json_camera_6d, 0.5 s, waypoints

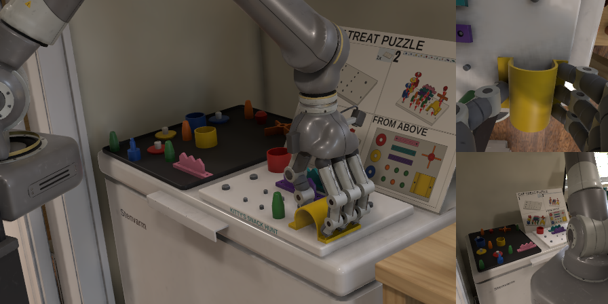R 159 97 1258, 9 93 34, 59 22 -77, 55, tips 0 -41 176, 30 38 178, 0 38 178, -30 38 178. Base. Camera 591, -9 -93 -35
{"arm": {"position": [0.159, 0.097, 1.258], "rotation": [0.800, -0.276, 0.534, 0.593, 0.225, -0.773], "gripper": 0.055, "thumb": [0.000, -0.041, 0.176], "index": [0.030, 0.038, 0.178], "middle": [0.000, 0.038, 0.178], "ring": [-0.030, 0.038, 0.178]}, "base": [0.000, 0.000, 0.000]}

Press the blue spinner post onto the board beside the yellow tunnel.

{"arm": {"position": [0.159, 0.097, 1.258], "rotation": [0.804, -0.274, 0.527, 0.587, 0.227, -0.777], "gripper": 0.066, "thumb": [0.000, -0.046, 0.176], "index": [0.030, 0.044, 0.178], "middle": [0.000, 0.044, 0.178], "ring": [-0.030, 0.044, 0.178]}, "base": [0.000, 0.000, 0.000]}
